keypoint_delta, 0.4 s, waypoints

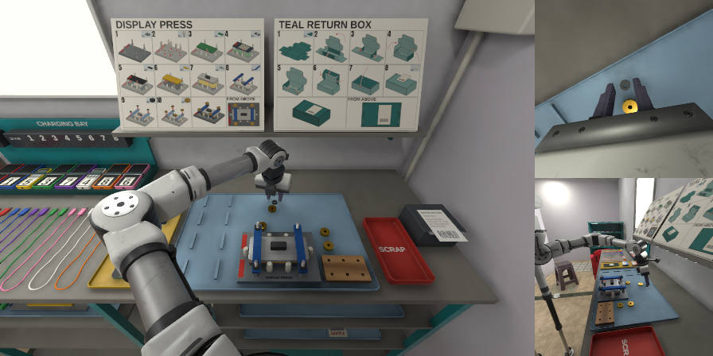R 26 529 566, 7 96 27, 97 0 -26, 32. Base. Head 0 38. Camera 563, 0 62 79, 100 0 0

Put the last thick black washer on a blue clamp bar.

R500516500521501495480501506 B500500500
